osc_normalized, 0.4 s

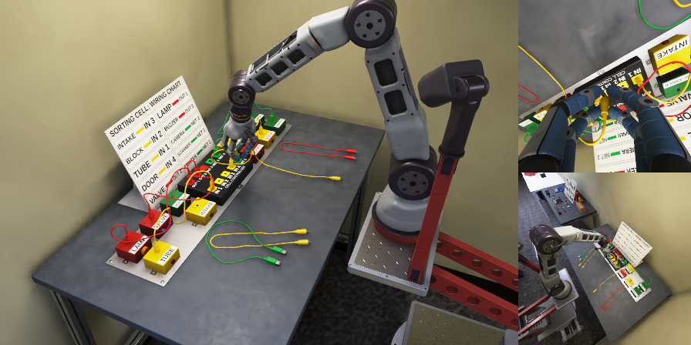R 823 35 166, 19 -14 -97, 50 86 -2, 5, tips 18 -10 147, 18 10 147, -18 12 147, -18 -13 147. Base. Camera 270 1028 930, 35 -72 -60, -91 -42 -2

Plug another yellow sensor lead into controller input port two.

[0.264, 0.152, -0.199, -0.095, -0.286, -0.063, 0.92, 0.000, 0.000, 0.000, 0.000, 0.000, 0.000, 0.000, -0.014, -0.007, 0.000, 0.013, -0.006, 0.000, 0.000, 0.000]
